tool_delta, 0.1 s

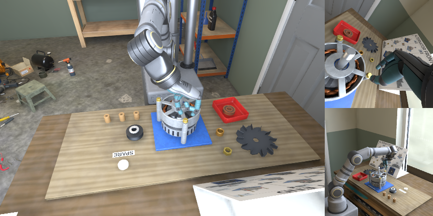R 65 369 393, 0 100 0, 98 0 -21, 12, tips 12 22 104, 13 57 105, 6 36 62. Base. Camera 527, -1 67 74, 100 1 0

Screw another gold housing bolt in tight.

R500500507500500517501t500500500i500500500m500500499 B500500500
